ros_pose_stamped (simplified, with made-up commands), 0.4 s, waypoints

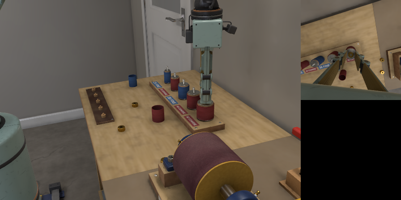R -116 -725 909, 0 0 -100, -92 40 0, 35. Base. Camera -930 -314 1300, 88 -24 -41, -29 -95 -6
pose: {position: {x: -0.1158, y: -0.7251, z: 0.9095}, orientation: {x: -0.548, y: 0.837, z: 0.002, w: 0.000}}
gripper: {position: 0.0348}
base: {forward: 0.0000, left: 0.0000, turn_left: 0.000}

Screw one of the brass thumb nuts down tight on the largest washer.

pose: {position: {x: -0.1158, y: -0.7250, z: 0.9093}, orientation: {x: -0.548, y: 0.837, z: 0.002, w: 0.000}}
gripper: {position: 0.0159}
base: {forward: -0.0001, left: 0.0000, turn_left: 0.000}
